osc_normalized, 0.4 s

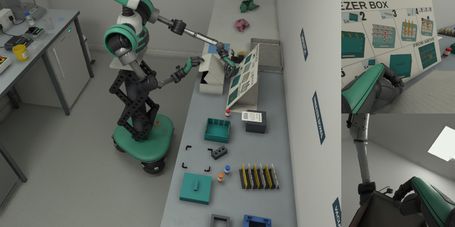R 467 72 169, 96 27 6, -6 -1 100, 0, tips 14 40 124, 22 51 124, 6 53 125, -10 43 56, -22 42 51. L 647 60 62, -13 -52 -84, -97 25 0, 0, tips 15 -43 123, 24 -51 125, 6 -51 125, -10 -41 60, -21 -40 55. Base. Camera 637 -1603 1329, -17 69 -70, 98 20 -4

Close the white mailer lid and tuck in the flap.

[0.001, -0.004, -0.020, 0.003, 0.031, -0.002, 1.00, -0.004, -0.032, 0.028, 0.005, 0.020, 0.013, -0.001, 0.023, 0.018, 0.000, 0.000, 0.000, 0.000, 0.000, 0.000, 0.000, 0.000, 0.000, 0.000, 0.000, 0.000, 1.00, 0.000, 0.000, 0.000, 0.000, 0.000, 0.000, 0.000, 0.000, 0.000, 0.000, 0.000, 0.000, 0.000, 0.000, 0.000, 0.000, 0.000, 0.000]
